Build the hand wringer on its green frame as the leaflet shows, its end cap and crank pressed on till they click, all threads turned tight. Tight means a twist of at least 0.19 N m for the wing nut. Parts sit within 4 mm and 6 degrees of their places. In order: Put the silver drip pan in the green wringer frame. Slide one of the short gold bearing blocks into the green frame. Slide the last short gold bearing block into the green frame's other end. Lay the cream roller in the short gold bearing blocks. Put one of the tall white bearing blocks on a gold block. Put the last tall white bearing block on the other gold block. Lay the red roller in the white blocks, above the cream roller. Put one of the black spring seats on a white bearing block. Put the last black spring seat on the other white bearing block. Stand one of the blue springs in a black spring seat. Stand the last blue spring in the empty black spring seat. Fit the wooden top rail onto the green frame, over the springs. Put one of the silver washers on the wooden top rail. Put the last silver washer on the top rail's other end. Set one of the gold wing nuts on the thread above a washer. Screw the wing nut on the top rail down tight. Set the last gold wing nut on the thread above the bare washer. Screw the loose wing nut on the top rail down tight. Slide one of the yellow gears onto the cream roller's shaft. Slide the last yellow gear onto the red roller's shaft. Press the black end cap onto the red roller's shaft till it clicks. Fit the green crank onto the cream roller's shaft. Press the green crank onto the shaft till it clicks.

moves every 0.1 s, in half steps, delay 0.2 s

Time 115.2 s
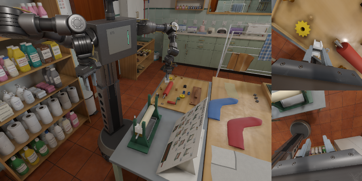C534 R439598409500600499460499408042e380518399 L574683580500600500505500400027e582569623

hold
L500470500
L502438496
L515408472500502500500
L526402445500506500500
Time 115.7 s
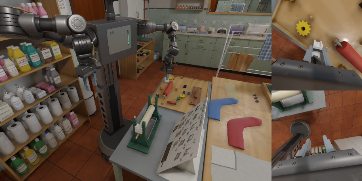C534 R439598409500600499460499408042e380518399 L574678580500600500505500400027e580566626

L533404407500508500500
L531414383502510500500
L523426364502510500500e564476376
L512434354502510500500
L496440353500510500500
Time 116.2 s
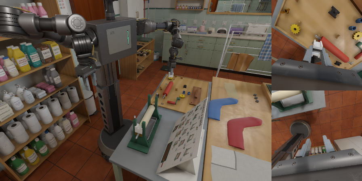C534 R439598409500600499460499408042e380518399 L580657559500600499498499400027e588561613

Re500500498 L482444351500510500500e538456341
L470448356500510500500e524444336
L462450357500510500500e509436332
L449452360500512500500e497448345
L441452363500512500500e483456347
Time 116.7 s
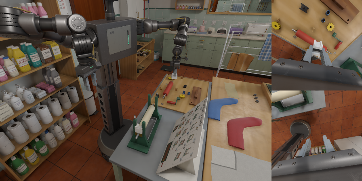C534 R439598409500600499460499408042e380519399 L576644524500600500490500400027e597550575

L428452371500512502500e470456356
L415452380498510502500e455442360
L401450392498512500500e443442365
L390448401498514500500
L383448410500516500500
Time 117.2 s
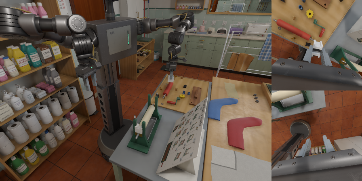C534 R439598409500600499460499408042e380519399 L558632494500600500481500402027e588537540

L385448415500516500500
L396452402500516500500
L414458386500516502500e407470399
L431470376500514502500
L445482377498512500500
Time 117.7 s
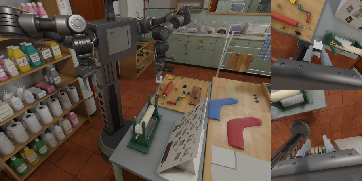C534 R439598409500600499460499408042e380519399 L532620470500600500468500405027e570529513

L463502403498510500500
L477516433
L491518469
hold
hold
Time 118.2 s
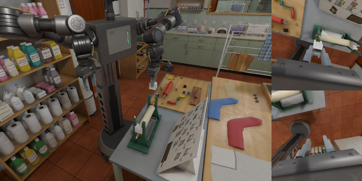C534 R439598408500600499460500408042e380518399 L523621449500600500462500408027e554531498

hold
hold
hold
hold
hold
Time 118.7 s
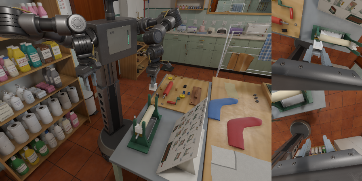C534 R439598409500600499460499408042e380519399 L523621449500600500462500408027e554531499

hold
hold
hold
L502524498
L506548499
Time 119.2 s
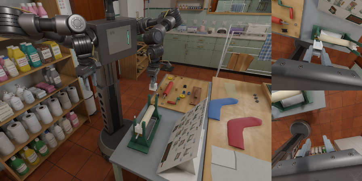C534 R439598409500600499460499408042e380519399 L523621449500600500462500408027e554531499

L506560499
L504550498
L502540500
L500532502
L498534502
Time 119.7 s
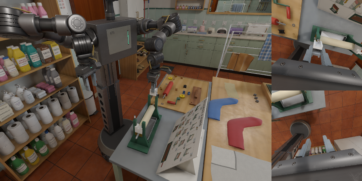C534 R439598409500600499460499408042e380519399 L524632449500600500462500408027e554539497

L500546502
L502556500
L502560500
L500560500e493536491
L502560500
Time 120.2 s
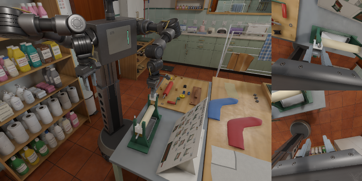C534 R439598409500600499460499408042e380519399 L524643449500600500462500408027e554547495

L502546500
L502534500
L502518500
hold
hold
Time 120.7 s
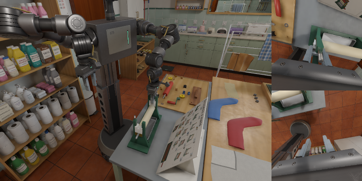C534 R439598409500600499460499408042e380518399 L524654449500600500462500408027e553554494

L502500500500502498515
hold
hold
L500500500
L500496500
L498476500
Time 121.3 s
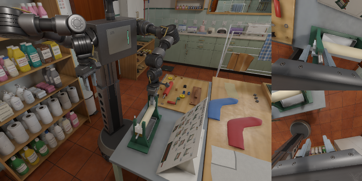C534 R439598409500600499460500408042e380518399 L524654449500600500461500408042e553554494

L498448500
L500416502
L501394506500502500526
L510384521500512500500
L523390545500528500500e535408546
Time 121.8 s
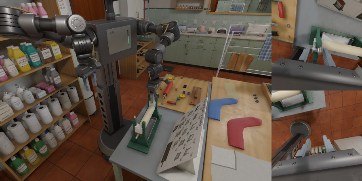C534 R439598409500600499460500408042e380518399 L524643449500600500461500408042e554544496

L543430581500552500500e559426567
L562474614502574500500
L574514631502586500500
L578532631502590502500
L583546620502590500500
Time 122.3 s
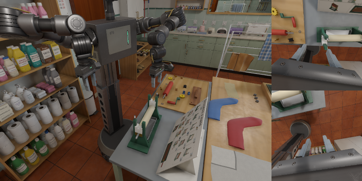C534 R439598409500600499460500408042e380519399 L533625465501600499430500429068e569529512

L584554612502590500500e570522594
L578562609502584500500e564532594
L568570616502580500500e560540597
L553578617500572500500e556562597
L545586616500566500500e553582604
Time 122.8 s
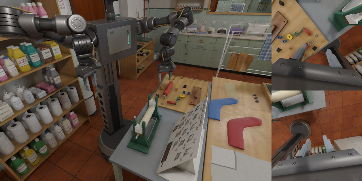C534 R439598409500600499460500408042e380518399 L552637493500600500400500494068e586535535

L533594600500554500500e542602595
Re502502500 L523598581500544500500e527606582
L513586550500528498500e515586550
L507566525500514498500
L501536506
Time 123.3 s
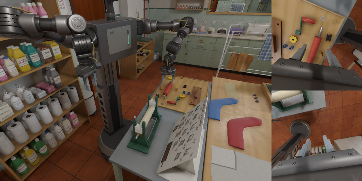C534 R439597409500600499460499408042e380519399 L561659517500600500408500540068e595557556

hold
L500500500500500500500
hold
hold
L500500500
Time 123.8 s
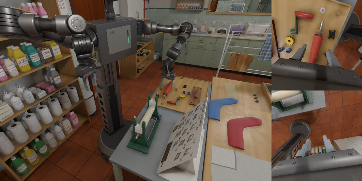C534 R439598409500600499460500408042e380519399 L561666519500600500410500543068e595561557

hold
hold
hold
hold
hold
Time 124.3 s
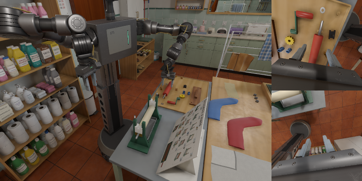C534 R439598409500600499460499408042e380519399 L561666519500600500410500543068e595561556

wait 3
L511504523
L522510551e510514570
L534518574e509528602
L535526580500502502500e504526605
L527546563
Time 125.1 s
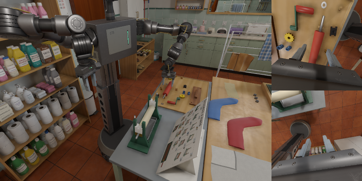C534 R439598408500600500460500408042e380519399 L565667527500600500410500543068e596563567

L516564536
L507574513
L502568500
L500554498
L500540502
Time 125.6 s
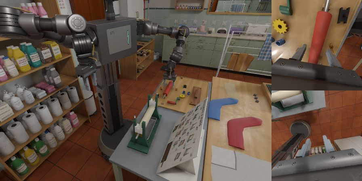C534 R439598409500600499460500408042e380519399 L569681535499600500410499544068e595573576

L500522504
hold
hold
L500498498500500500460
L500500498500500500460
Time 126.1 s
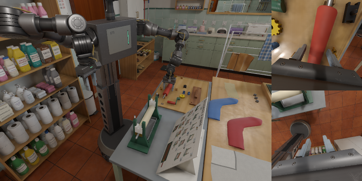C534 R439597409500600499460499408042e380519399 L569687536499600500410499544068e594577576

L500500500500500500460
L500500502500500500460
L502500500500500500490
L502500500500500500490
L502500500498500500490
hold
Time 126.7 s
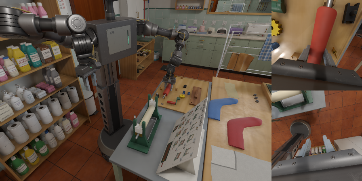C534 R439598409500600499460499408042e380519399 L569687535499600500410499544043e594577575

hold
L502500500500500500500
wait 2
L502468500
L502436500
L498398496e513430513
L495378493500498500500e511416507
L491358475500496500500e509406491
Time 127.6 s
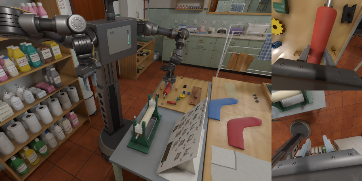C534 R440598409500600499460499408042e380519399 L569680536500600500410500544043e595570577

L485354458500494500500e505404470
L475356433500492500500e500400442
L465368418500490500500e491402415
L453382400502486500500
L438394390500484500500
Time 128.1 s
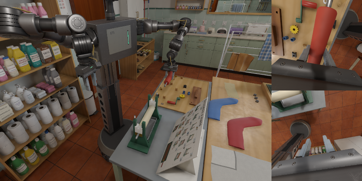C534 R439597409500600499460499408042e380519399 L566648527500600499408500539043e596548569

L424410387500484500500
L412420388500484500500
L401434392500482500500e436442366
L395442396500480500500e426450371
L390456405500480500500e421462378
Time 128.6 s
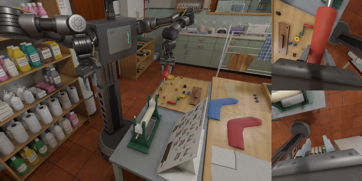C534 R439598409500600499460499408042e380518399 L550626501500600500404500526043e586531538

L391466415498480500500e421474393
L407482435498484502500e431488414
L431496454498488502500e449500438
L464502478e473504469
Le489502489
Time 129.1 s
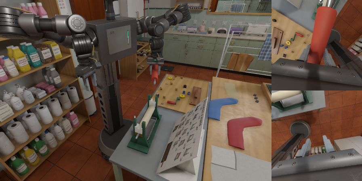C534 R439598408500600499460500408042e380518399 L525618481500600500401500511043e570526514

L502498502500500500500
hold
hold
B500500496
B500500483
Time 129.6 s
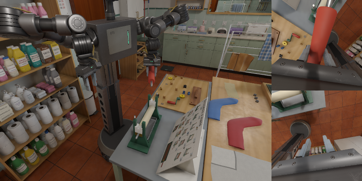C534 R440597409500600499460499408042e380519399 L523619479500600500400500509043e568527512

B500500465
R496500502 L496496500 B500500448
B500500437
R492500499 B500500432
R494500499 L494494499 B500500436
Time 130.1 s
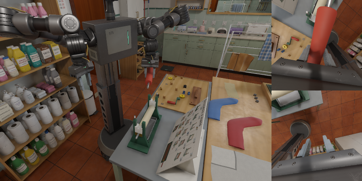C534 R426597410500600499450499413042e362519408 L516619471499600500402499520043e563527496

B500500445
L504496502 B500500459
B500500477
R506498503
R506498501 L506496503
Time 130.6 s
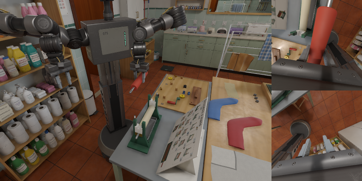C534 R400598416500600499434500425042e340519425 L500619458500600500408500538043e554527476

hold
hold
hold
L498500502
L498524502
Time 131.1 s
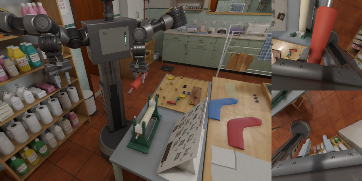C534 R400597416500600499434499425042e340519425 L501619458500600500408500539043e554527476

L498548502
L500544502
hold
hold
hold
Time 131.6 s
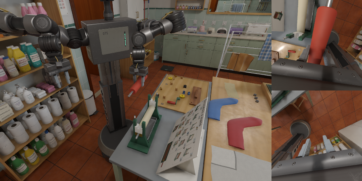C534 R400598416500600499434499425042e341519424 L500626458500600500408500539043e554533474

hold
hold
hold
hold
L500496500
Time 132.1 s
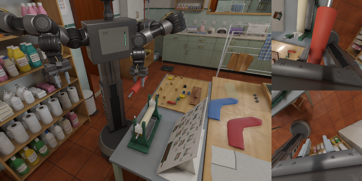C534 R400597416500600499434499425042e341519424 L500626458500600500408500539043e554533474

hold
hold
hold
hold
hold
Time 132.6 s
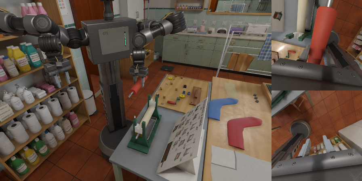C534 R400598416500600499434499425042e340519425 L500626458500600500408500539043e554533474

L507496475
L514496447
L523498420
L526498408
L529498401
L527498398
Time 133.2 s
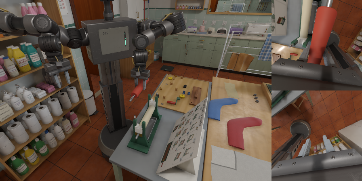C534 R400597416500600499434499425042e340519425 L504626445500600500408499539043e553534473

L527502400
L527512406
L522542428
L514570451
L505588476e474558481
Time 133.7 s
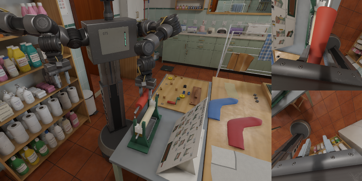C534 R400598416500600499434499425042e341519424 L511630422499600500408499539043e545538468

L503586492
L500574500
L500554504
L498534502
L498526502
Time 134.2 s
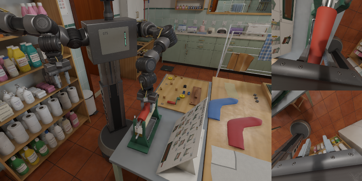C534 R400598416500600499434499425042e341519424 L512649419500600500408500539043e541551465

L498522502
L500518502
hold
L500502502
hold
